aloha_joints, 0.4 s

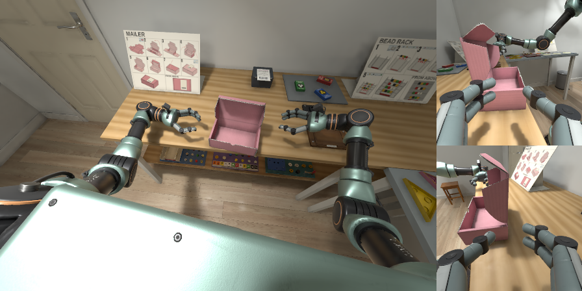R joints 31 18 72 81 -91 12, 609 -162 128, 17 90 -41, 98 -17 4, 42, tips 0 -30 146, 12 29 147, -12 29 147. L joints 28 24 55 106 -104 -13, 533 215 105, -2 -100 -5, -99 3 -12, 42, tips 0 30 145, 12 -29 146, -12 -29 146. Torso joints 671. Base. Head 13 57. Camera 122 16 619, 52 12 -84, 22 -97 0
[0.485, 0.412, 0.959, 1.857, -1.817, -0.221, 0.33, 0.000, 0.030, 0.145, 0.012, -0.029, 0.146, -0.012, -0.029, 0.146, 0.544, 0.307, 1.265, 1.414, -1.584, 0.217, 0.33, 0.000, -0.030, 0.146, 0.012, 0.029, 0.147, -0.012, 0.029, 0.147, 0.671, 0.000, 0.000, 0.000, 0.226, 1.000]

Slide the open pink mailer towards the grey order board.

[0.505, 0.405, 0.915, 1.825, -1.826, -0.236, 0.41, 0.000, 0.039, 0.145, 0.012, -0.038, 0.146, -0.012, -0.038, 0.146, 0.507, 0.326, 1.337, 1.423, -1.569, 0.258, 0.33, 0.000, -0.030, 0.145, 0.012, 0.028, 0.147, -0.012, 0.028, 0.146, 0.671, 0.000, 0.000, 0.000, 0.226, 1.000]
